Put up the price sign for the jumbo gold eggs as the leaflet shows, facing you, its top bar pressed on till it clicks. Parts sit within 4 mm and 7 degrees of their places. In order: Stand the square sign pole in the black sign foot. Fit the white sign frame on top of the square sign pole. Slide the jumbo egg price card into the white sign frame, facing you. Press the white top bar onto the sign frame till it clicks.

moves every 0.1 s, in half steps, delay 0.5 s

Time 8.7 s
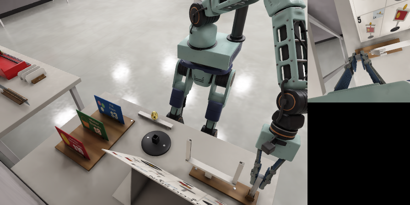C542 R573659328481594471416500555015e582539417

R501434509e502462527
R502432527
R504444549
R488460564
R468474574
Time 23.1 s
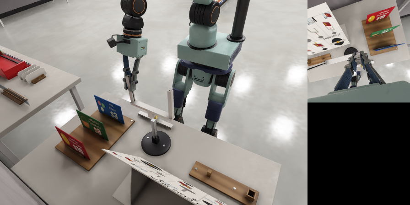C542 R468615405483595475416499555014e533496470

R502504499
R502506499500498500500
R501508497500496500500
R501510497
R502510499
R502510499
R500510500
R500510500
R500510500
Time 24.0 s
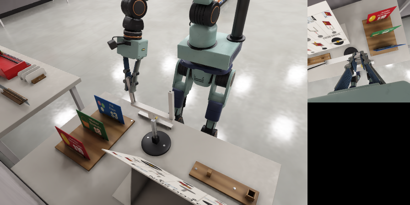C542 R468617404483595475415499553014e532497469

R500510500
R500510500
R500508500
R500508500
R500510500
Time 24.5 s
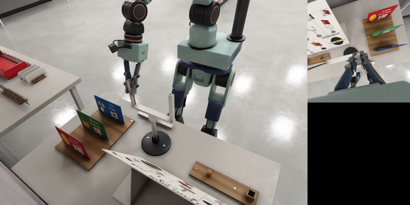C542 R468620404483595475415499553014e531497467

R500510500
R500510500
R500510500
R500510500
R500510500
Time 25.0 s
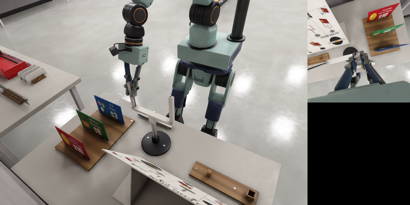C542 R468623404483595475415499553014e529498466

R501510502
R501510502
R500508500
R500508500
R500506500
